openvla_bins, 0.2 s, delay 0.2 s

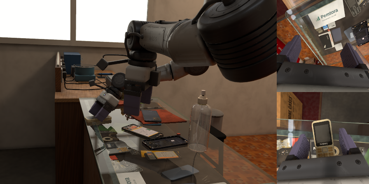R -177 96 1177, -59 79 -13, -47 -21 85, 70. L -1 31 716, -9 96 27, 30 -24 92, 94. Base. Camera 1158, 5 -98 -21

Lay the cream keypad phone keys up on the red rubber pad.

128 128 128 128 128 128 103 128 128 128 128 128 128 255 128 128 128
